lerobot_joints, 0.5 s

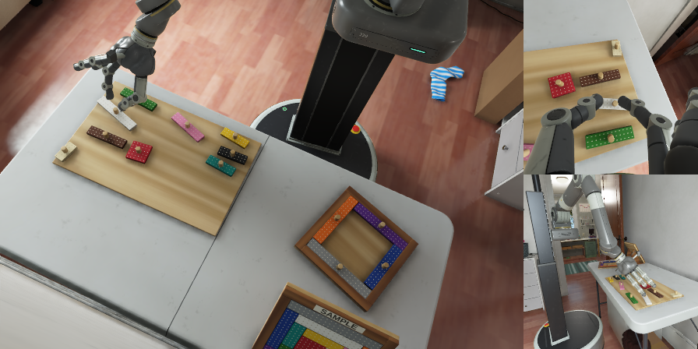R joints 76 61 -1 99 -64 -34 124, 337 -601 95, 55 -31 -78, -42 -90 7, 25, tips 0 -25 176, 30 124 157, 0 23 178, -30 124 157. Torso joints 868. Camera 880 -147 1015, -43 -2 -90, -26 96 10
{"j1.pos": 75.8, "j2.pos": 61.2, "j3.pos": -0.6, "j4.pos": 98.9, "j5.pos": -63.8, "j6.pos": -33.7, "j7.pos": 123.8, "grip.pos": 16, "thumb_x.pos": 0.0, "thumb_y.pos": -25.4, "thumb_z.pos": 175.6, "index_x.pos": 30.3, "index_y.pos": 124.4, "index_z.pos": 157.0, "middle_x.pos": 0.0, "middle_y.pos": 22.8, "middle_z.pos": 177.8, "ring_x.pos": -30.3, "ring_y.pos": 124.4, "ring_z.pos": 157.1, "t1.pos": 868.2}

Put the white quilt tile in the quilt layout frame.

{"j1.pos": 76.4, "j2.pos": 65.6, "j3.pos": -0.7, "j4.pos": 94.0, "j5.pos": -64.4, "j6.pos": -33.5, "j7.pos": 124.3, "grip.pos": 16, "thumb_x.pos": 0.0, "thumb_y.pos": -25.6, "thumb_z.pos": 175.6, "index_x.pos": 30.3, "index_y.pos": 124.9, "index_z.pos": 157.4, "middle_x.pos": 0.0, "middle_y.pos": 23.5, "middle_z.pos": 177.9, "ring_x.pos": -30.3, "ring_y.pos": 124.2, "ring_z.pos": 157.3, "t1.pos": 868.3}
